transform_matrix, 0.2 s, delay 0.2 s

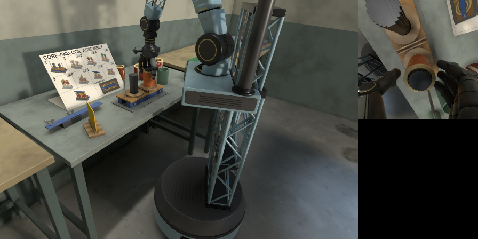R 412 -249 930, 1 -2 -100, 59 -80 2, 92, tips 0 -56 175, 30 54 178, 0 59 178, -30 53 178. Base. Camera 137 994 1394, 4 -85 -53, -99 -10 8
matrix: 0.805 0.593 0.009 0.412 0.593 -0.805 -0.019 -0.249 -0.004 0.021 -1.000 0.930; gripper: 0.092; thumb: 0.000 -0.056 0.175; index: 0.030 0.054 0.178; middle: 0.000 0.059 0.178; ring: -0.030 0.053 0.178
base: 0.000 0.000 0.000

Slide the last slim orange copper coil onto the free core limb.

matrix: 0.805 0.593 0.009 0.412 0.593 -0.805 -0.019 -0.249 -0.004 0.021 -1.000 0.955; gripper: 0.091; thumb: 0.000 -0.057 0.175; middle: 0.000 0.056 0.178; ring: -0.030 0.055 0.178
